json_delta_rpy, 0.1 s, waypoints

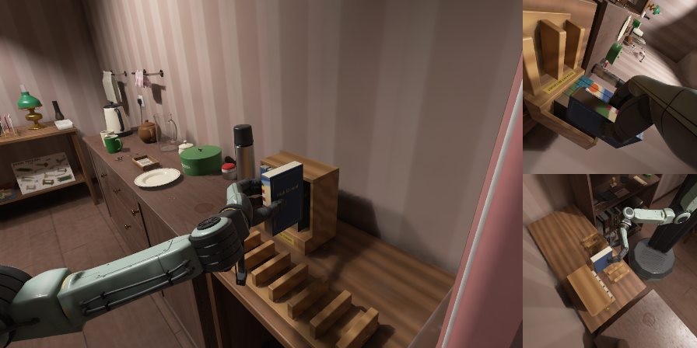R 599 -314 186, 90 -41 -14, 41 91 -4, 25, tips 21 34 149, 28 78 149, 5 78 150, -16 77 145. Camera 52 -573 525, 81 42 -40, 44 -90 -6

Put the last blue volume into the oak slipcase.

{"arm": {"position": {"x": 0.2, "y": 0.1, "z": -7.5}, "rotation": {"roll": 0.2, "pitch": 0.2, "yaw": -0.1}, "grip": 0.10, "thumb": {"thumb_x": -0.7, "thumb_y": 38.0, "thumb_z": -15.0}, "index": {"index_x": -0.9, "index_y": -21.1, "index_z": -7.7}, "middle": {"middle_x": 0.8, "middle_y": -11.6, "middle_z": -4.8}, "ring": {"ring_x": -0.3, "ring_y": -5.3, "ring_z": -1.4}}}
